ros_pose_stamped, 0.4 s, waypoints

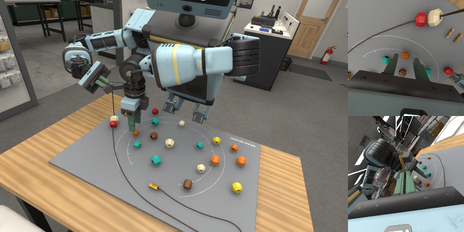R 492 -119 162, 29 96 1, 74 -22 -64, 4. L 501 -8 52, -1 1 -100, -98 -21 1, 42. Base. Camera 961 307 475, -78 -29 -56, -42 90 11
right_pose: {position: {x: 0.4919, y: -0.1192, z: 0.1622}, orientation: {x: -0.674, y: -0.204, z: -0.392, w: 0.592}}
right_gripper: {position: 0.0035}
left_pose: {position: {x: 0.5011, y: -0.0083, z: 0.0515}, orientation: {x: -0.776, y: 0.630, z: 0.005, w: 0.001}}
left_gripper: {position: 0.0416}
base: {forward: 0.0000, left: 0.0000, turn_left: 0.000}

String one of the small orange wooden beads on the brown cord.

right_pose: {position: {x: 0.4921, y: -0.1190, z: 0.1621}, orientation: {x: -0.674, y: -0.204, z: -0.392, w: 0.592}}
right_gripper: {position: 0.0000}
left_pose: {position: {x: 0.5023, y: -0.0083, z: 0.0172}, orientation: {x: -0.757, y: 0.653, z: 0.006, w: 0.000}}
base: {forward: 0.0001, left: 0.0000, turn_left: 0.000}
